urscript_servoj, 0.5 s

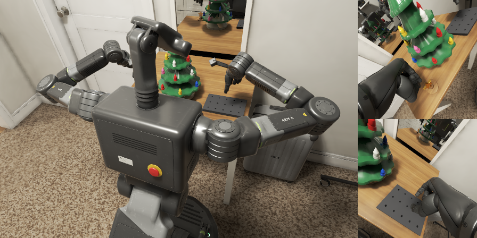R joints 90 51 -71 123 64 -77 65, 481 -127 913, -3 17 -98, 98 18 0, 13, tips 15 27 124, 15 67 125, 6 43 74, -10 40 66, -21 39 60. L joints 52 73 -27 133 77 -78 29, 411 257 914, -2 -4 -100, -92 40 0, 0, tips 21 -44 80, 17 -48 125, 6 -44 74, -10 -40 66, -22 -39 60. Torso joints 190. Base. Camera -391 -315 1596, 64 32 -70, 39 -92 -7
servoj([1.5719, 0.8949, -1.2476, 2.1516, 1.1097, -1.3408, 1.1284]) # right
rq_move(220) # right
set_thumb([0.015, 0.027, 0.124]) # right
set_index([0.015, 0.067, 0.125]) # right
set_middle([0.006, 0.043, 0.074]) # right
set_ring([-0.010, 0.040, 0.066]) # right
set_little([-0.021, 0.039, 0.060]) # right
servoj([0.9125, 1.2677, -0.4731, 2.3167, 1.3360, -1.3586, 0.5099]) # left
rq_move(255) # left
set_thumb([0.021, -0.044, 0.080]) # left
set_index([0.017, -0.048, 0.125]) # left
set_middle([0.006, -0.044, 0.074]) # left
set_ring([-0.010, -0.040, 0.066]) # left
set_little([-0.022, -0.039, 0.060]) # left
set_torso([0.190])
set_base([0.000, 0.000, 0.0000])

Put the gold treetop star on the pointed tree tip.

set_ring([-0.010, 0.040, 0.065]) # right
servoj([0.9051, 1.2678, -0.4776, 2.3203, 1.3231, -1.3542, 0.5132]) # left
set_index([0.017, -0.049, 0.125]) # left
set_middle([0.006, -0.043, 0.074]) # left
set_ring([-0.010, -0.040, 0.067]) # left
set_base([0.000, 0.000, -0.0001])
